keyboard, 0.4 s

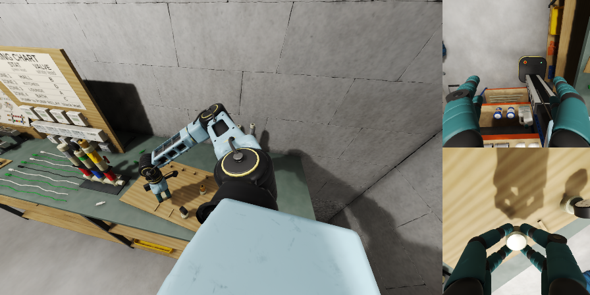R -269 644 359, 0 100 0, 55 0 -84, 9, tips 19 -12 131, 19 14 131, -19 13 131, -19 -13 130. L -299 271 -270, 0 100 0, 27 0 96, 112, tips 19 66 131, 19 -66 131, -19 -66 131, -19 66 131. Base. Head -74 43. Camera 716, 0 68 73, 100 0 0

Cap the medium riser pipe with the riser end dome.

R> d55 r33 w41 e2 x9
